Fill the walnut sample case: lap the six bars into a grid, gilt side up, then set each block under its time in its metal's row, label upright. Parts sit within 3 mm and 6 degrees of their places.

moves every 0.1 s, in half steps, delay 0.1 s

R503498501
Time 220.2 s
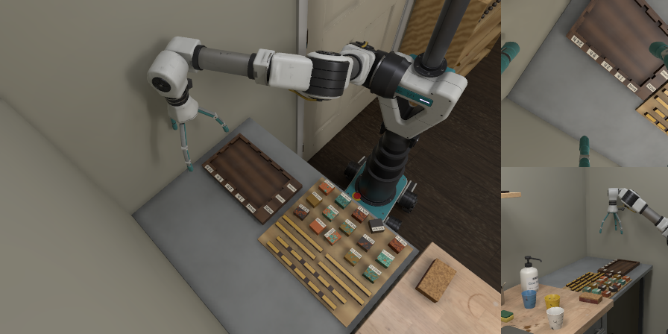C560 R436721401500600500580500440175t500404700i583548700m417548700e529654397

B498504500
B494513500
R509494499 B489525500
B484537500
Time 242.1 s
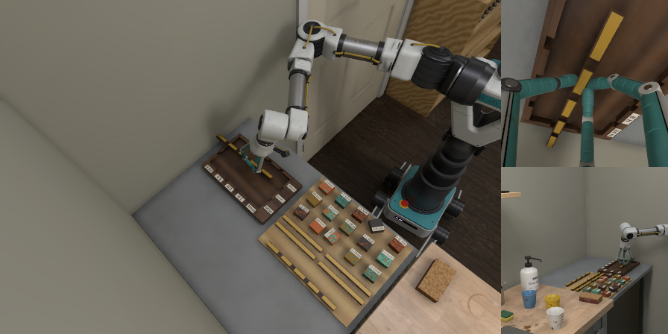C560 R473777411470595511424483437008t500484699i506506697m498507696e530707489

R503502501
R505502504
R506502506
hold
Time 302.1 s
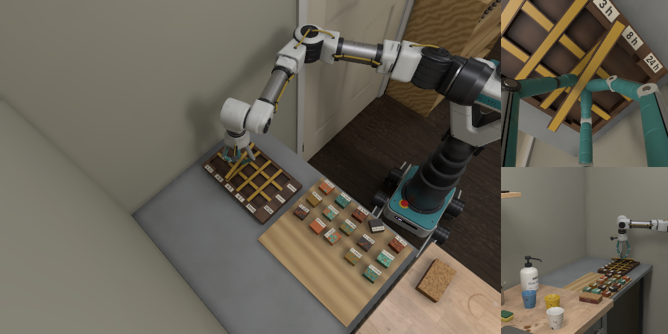C560 R460770414489599507420487559008t500484699i504506697m495506697e527703479

R467524545500528507500
R486514523
hold
hold
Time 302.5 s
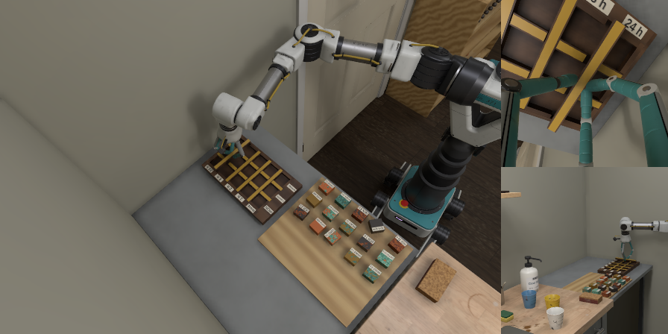C560 R453774422488599509431485571008t500484699i504506697m495506696e528704482

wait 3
Rt500517494i490487494m511489494
R504496499
hold
hold
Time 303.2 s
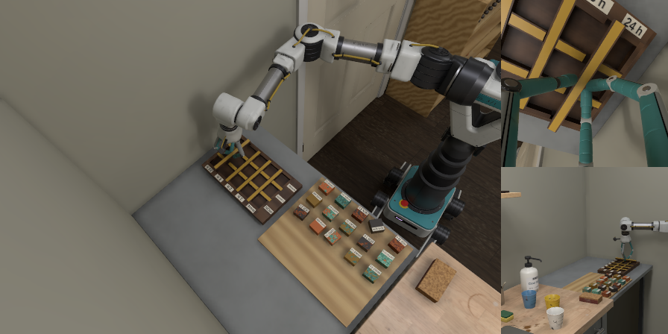C560 R453774422487599509431485571008t500483699i504506697m495506696e528704482

R504504500498498501500
R503510501
R503514501499498503500
R503512501499498503500
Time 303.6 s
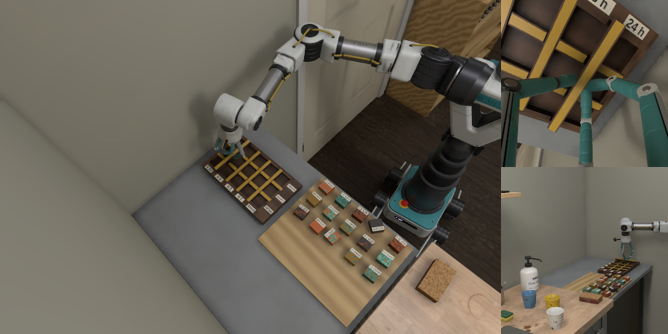C560 R453775422487599508431485571008t500483699i504506697m495506696e528705483

R506508501
R507504503
R507502503i491486494m510488494
R506502501
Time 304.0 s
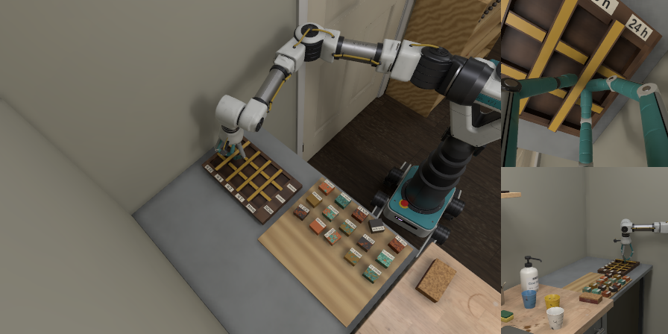C560 R454777422486599508430484570008t500483699i504506697m495506696e529706483

R506502498
hold
R506498498
R506498498
hold
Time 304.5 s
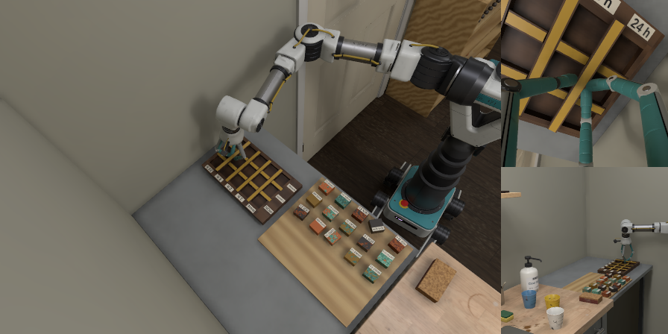C560 R454778422486599508430484570008t500484699i504506697m495506696e529706484

hold
R503502501493500490500
R499504503487500480500
R497504502484500479500
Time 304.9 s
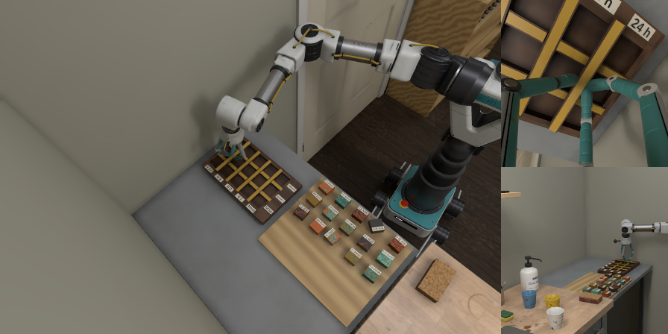C560 R454778422487599507430486570008t500484699i504506697m495506696e529706484

R494502499487500484500
R496500498491498489500
R497498499
R502498503
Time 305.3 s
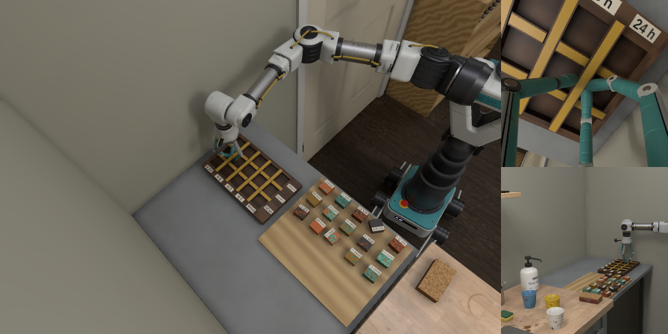C560 R453779422498600500429498571008t500484699i504506697m495506696e528706481

R505498504
R507498503t500518494i492485494m510488495
R507498500
R504500500499500498500
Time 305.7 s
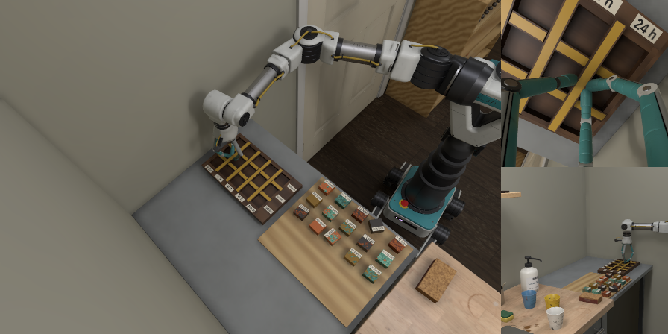C560 R453779422499600499429500570008t500484699i504506697m495506696e528706481

R503504498
R502504499
hold
hold
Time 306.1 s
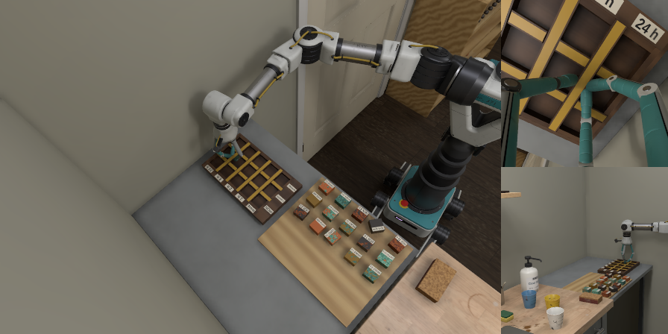C560 R453780422500600498429501570008t500484699i504506697m495506697e528706481

hold
Rt500509497i496492497m505494497
Rt500501500i500500501m500500501
Rt500499500i501500500m499500500
Rt500499500i501500500m499500500
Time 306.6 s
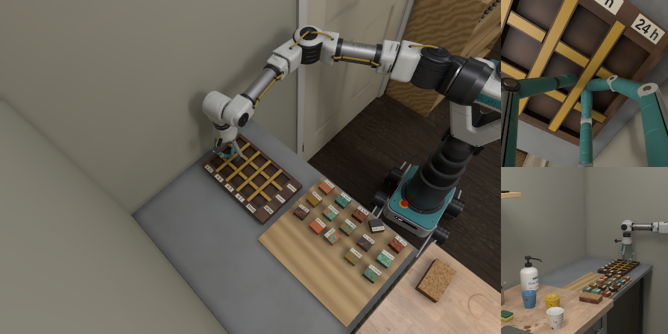C560 R453780422500600498429501570011t500482699i505507698m494507698e528706481

Rt500498499i502500499m498500499
Rt500498500i503501500m498501500
Rt500498500i503501500m497501500
Rt500499500
R506482501t500502500m499500500
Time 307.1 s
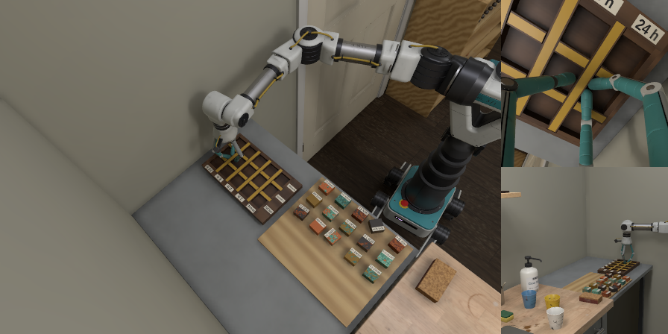C560 R453780422499600498429501570016t500480699i508509697m491508697e528706481

R506458501
R503448501t500501500i506501501m495501501
R503462501t500499501i507501502m494501502
Ri507501502m494501502
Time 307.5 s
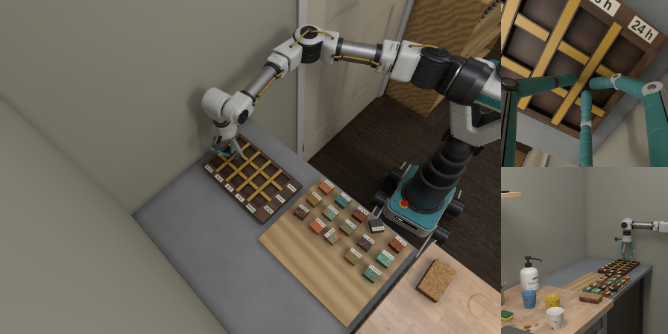C560 R453776422499600498429501570018t500481699i510509697m489509697e528705481

R504492500
hold
Ri501500500m499501500
R506494498t500498500i503501500m497502500
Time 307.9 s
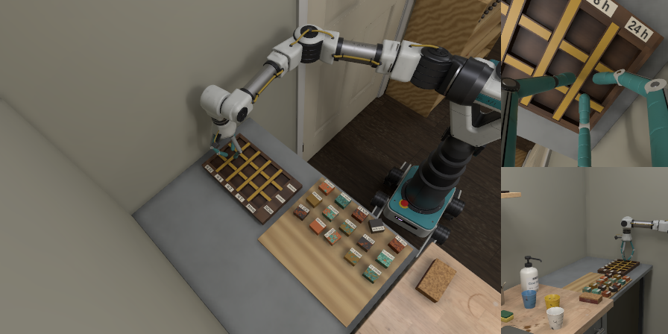C560 R453774422499600498429501570026t500480700i516510699m484509699e528705480

R520482490500494500500t500492500i507504500m492504500
R542470477500486500500t500487500i511507500m488506500
R578466454498474501500t500489500i510506500m490506500
R608472435500466500500
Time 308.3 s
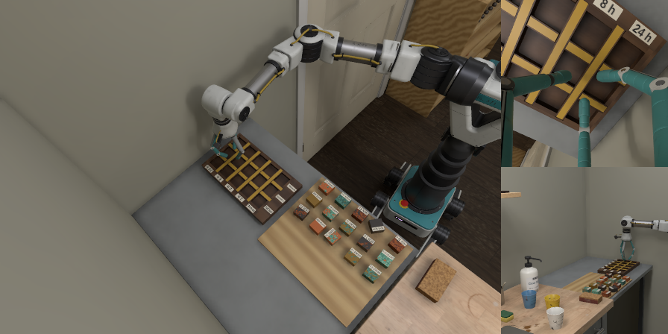C560 R456772420499600498427501568043t500472700i524514699m476514699e528704481

R628480422500460500500m498501500
R635486415500458500500
R640492414500458500500
R640494414501458497500
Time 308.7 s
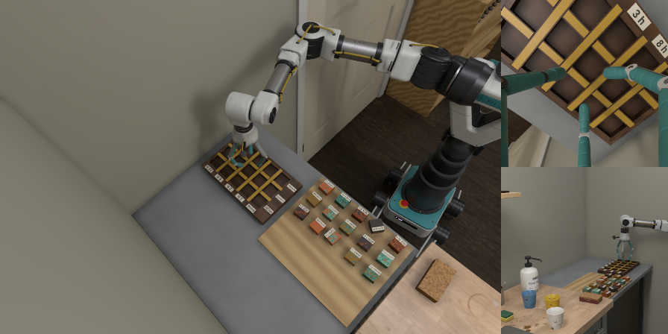C560 R475768408499600498414500551056t500466700i530517699m470517699e529705485

R640494414501458497500
R638494415501458497500
R638494415499458498500
R638494415500458500500
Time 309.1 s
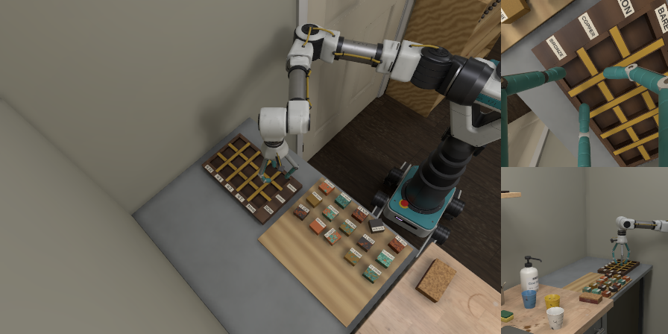C560 R498768393499600498404500528056t500466700i530517699m470517699e528704481

R640494414500458500500
R640494414500458500500
R638494415501458497500
R638492415499458498500
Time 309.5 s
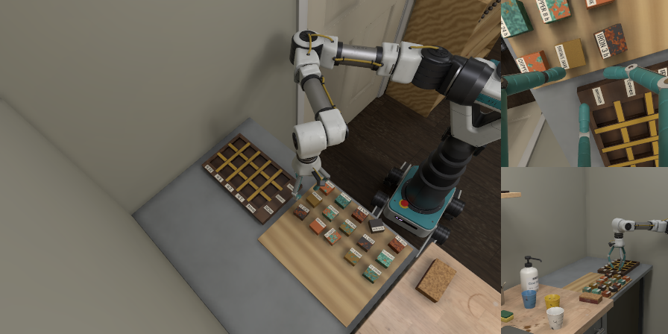C560 R521767378499600499400499503056t500466700i530517699m470517699e525703470

R637494413499458498500
R640494414500458500500
R640494414502458499500
R638494415500458500500
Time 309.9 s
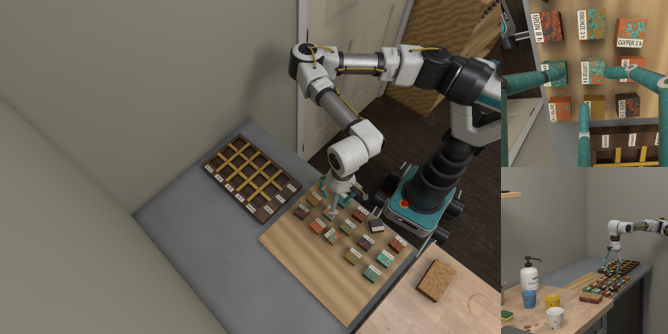C560 R544766363500600499402499478056t500466700i530517699m470517699e524700453

R638494415500458500500
R636494416500458500500
R631494420502460499500
R623494425499464498500
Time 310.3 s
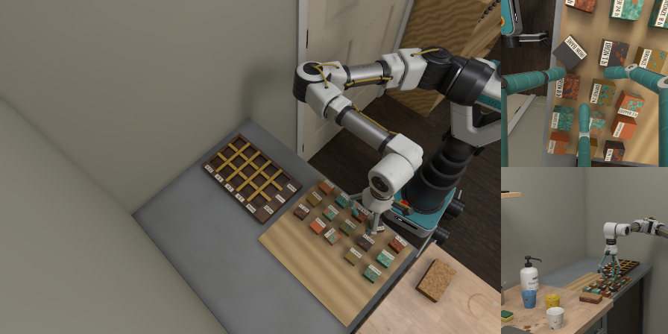C560 R567766348499600500411499455056t500466700i530517699m470517699e527698430

R603496438499470498500
R579496453499476498500
R548496471
R525498486
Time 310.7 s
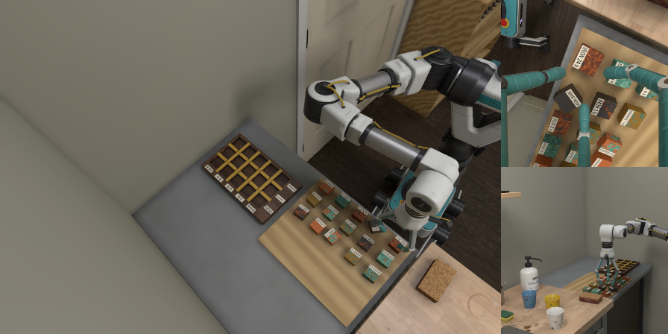C560 R585765337500600500421500439056t500466700i530517699m470517699e533698412

hold
hold
hold
hold
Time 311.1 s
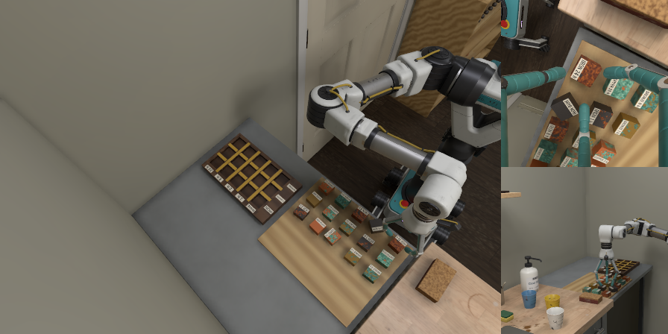C560 R588765335500600500423500437056t500466700i530517699m470517699e534698410

hold
R501498502
hold
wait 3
R503534498501498502500
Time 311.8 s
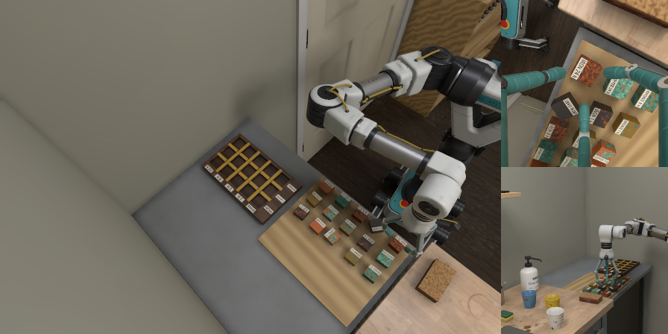C560 R587765335500600500423500437056t500466700i530517699m470517699e534698410

R505566497
R507574496
R505554497498498501500
R504532500
